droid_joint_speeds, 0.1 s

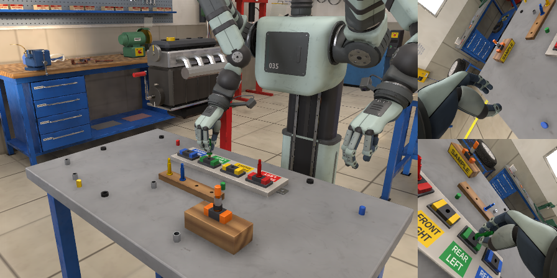R joints 128 -6 42 131 50 29 36, 409 -60 65, 1 0 -100, 100 -1 1, 2, tips 12 30 105, 20 47 105, 5 44 105, -8 35 50. L joints 141 3 -50 124 -56 3 -41, 434 349 154, -1 0 -100, -97 26 1, 34, tips 13 -16 104, 20 -62 105, 5 -63 105, -9 -34 55. Torso joints 767. Base. Camera 1074 538 411, -70 -63 -34, -67 74 0

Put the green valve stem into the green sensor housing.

[-0.02, 0.05, -0.01, -0.04, -0.05, -0.06, -0.10, 1.00, 0.000, 0.000, 0.000, 0.000, 0.000, 0.000, 0.000, 0.000, 0.000, 0.000, 0.000, 0.000, 0.00, 0.00, 0.00, 0.00, 0.00, 0.00, 0.00, 0.58, 0.000, 0.000, 0.000, 0.000, 0.000, 0.000, 0.000, 0.000, 0.000, 0.000, 0.000, 0.000, 0.000, 0.000, 0.000, 0.00]
